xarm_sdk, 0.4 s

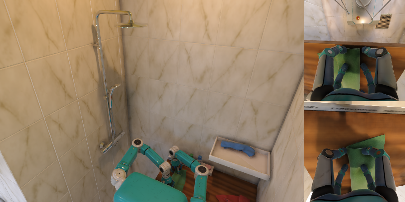R 495 4 23, 1 -15 -99, -70 -70 10, 51, tips 0 -32 123, 32 0 123, 0 32 123, -32 0 123. L 304 -1 22, 1 -16 -99, -70 71 -12, 50, tips 0 32 123, 32 0 123, 0 -31 123, -32 0 123. Base. Camera -615 -357 1357, 77 42 -49, 47 -88 0
right.set_servo_cartesian([494.8, 4.4, 23.1, 174.1, -6.3, -44.5])
right.set_gripper_position(345)
right.move_thumb(0.0, -32.2, 123.2)
right.move_index(31.9, 0.0, 122.8)
right.move_middle(0.0, 32.3, 123.2)
right.move_ring(-32.4, 0.0, 123.5)
left.set_servo_cartesian([304.2, -0.9, 22.2, -173.3, -6.0, -136.3])
left.set_gripper_position(338)
left.move_thumb(0.0, 32.3, 122.9)
left.move_index(32.1, 0.0, 122.9)
left.move_middle(0.0, -31.2, 122.5)
left.move_ring(-32.0, 0.0, 122.7)
base.move(0.0, 0.0, 0.0)

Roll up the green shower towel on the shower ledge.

right.set_servo_cartesian([494.9, 4.1, 17.8, 174.2, -6.3, -44.5])
right.set_gripper_position(346)
right.move_thumb(0.0, -32.2, 123.9)
right.move_index(32.9, 0.0, 123.2)
right.move_middle(0.0, 32.4, 123.6)
right.move_ring(-32.5, 0.0, 123.7)
left.set_servo_cartesian([304.0, -1.3, 16.9, -173.4, -6.0, -136.2])
left.set_gripper_position(331)
left.move_thumb(0.0, 32.6, 123.0)
left.move_index(32.5, 0.0, 123.0)
left.move_middle(0.0, -27.9, 123.0)
left.move_ring(-29.0, 0.0, 123.7)
